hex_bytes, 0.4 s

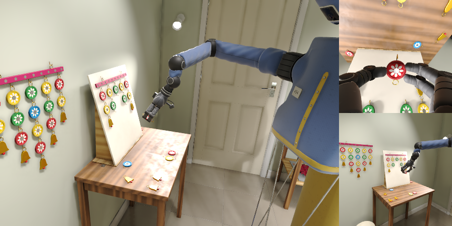R -98 484 1200, -51 86 5, -20 -6 -98, 40, tips 0 -31 159, 15 31 160, -15 31 160. Base. Camera 720, 2 35 94, 100 -6 0

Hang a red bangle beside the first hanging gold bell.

3ACA229BD80B44D7B3D668008008008007F37F9800800800800800800
